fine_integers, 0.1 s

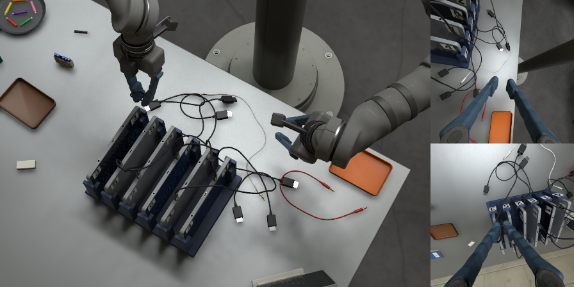R 608 -129 1045, 24 5 -97, 17 98 9, 5. L 555 187 1006, -30 -44 -85, -95 20 23, 20. Camera 1143 287 2444, -33 -15 -93, -37 93 -2
60807,-12931,104466,2700,28912,1053,477,55463,18717,100579,17004,-19598,1917,2031

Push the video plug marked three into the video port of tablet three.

64734,-15419,104378,2363,28868,-243,0,55495,18702,100563,17009,-19596,1906,2031
